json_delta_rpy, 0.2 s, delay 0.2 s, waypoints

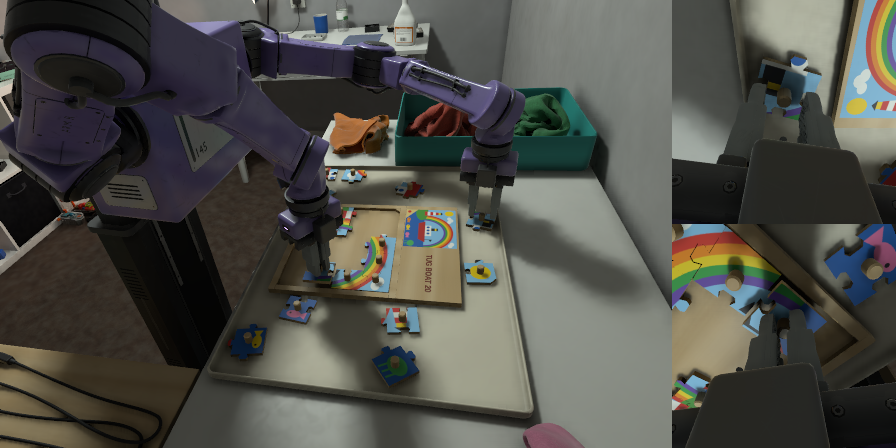R 334 -104 45, -1 1 -100, -53 -85 0, 11. L 603 126 36, 0 1 -100, -100 8 0, 30. Base. Camera 575 -615 534, -29 76 -58, 95 29 -10

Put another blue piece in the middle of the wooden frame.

{"right": {"position": {"x": -0.4, "y": -0.2, "z": -13.6}, "rotation": {"roll": -0.2, "pitch": -0.2, "yaw": 0.2}, "grip": 0.07}, "left": {"position": {"x": -0.5, "y": 0.1, "z": -10.7}, "rotation": {"roll": -0.1, "pitch": 0.0, "yaw": -0.1}, "grip": 0.07}, "base": {"forward": 0.0, "left": 0.0, "turn_left": -0.1}}
